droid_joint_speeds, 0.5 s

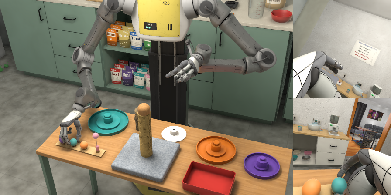R joints 6 35 -34 93 -20 -49 102, 620 -333 756, 41 20 -89, 76 -62 21, 34, tips 14 24 134, 26 75 135, 6 74 135, -11 44 71. L joints 12 53 -45 139 -36 -52 140, 529 148 1122, 61 -73 -29, -78 -52 -35, 104, tips 9 10 133, 26 -112 135, 7 -113 135, -11 -43 72. Torso joints 782. Camera 1925 423 1988, -79 -23 -56, -24 97 -4

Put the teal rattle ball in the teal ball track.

[-0.20, 0.14, -0.01, 0.45, 0.07, -0.17, -0.07, 0.84, 0.003, 0.017, -0.003, -0.003, -0.011, 0.000, 0.000, -0.012, -0.002, 0.000, 0.000, -0.009, 0.00, 0.00, 0.00, 0.00, 0.00, 0.00, 0.00, 0.00, 0.000, 0.000, 0.000, 0.000, 0.000, 0.000, 0.000, 0.000, 0.000, 0.000, 0.000, 0.000, -0.001]
